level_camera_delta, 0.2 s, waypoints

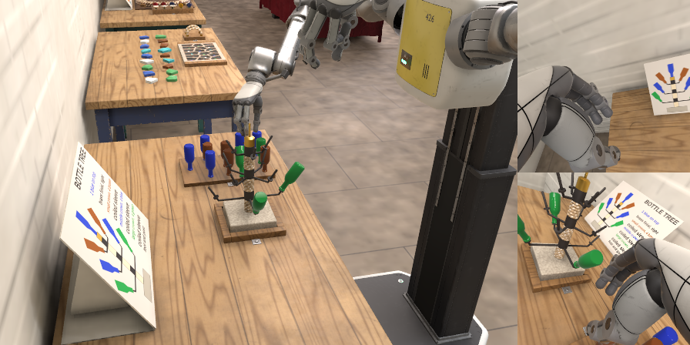R -16 637 1437, 5 97 -25, -54 -18 -82, 44, tips 14 20 134, 26 80 136, 7 80 136, -11 43 70. L 113 231 833, -11 99 14, 79 0 62, 39, tips 14 -23 134, 26 -78 136, 7 -78 136, -11 -43 71. Base. Camera 1577, 1 48 88, 100 -1 0

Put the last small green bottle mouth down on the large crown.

R518516548515499503500t500500500i500500500m500500500r500500500 L500500500t500500500r500499500 B500500500
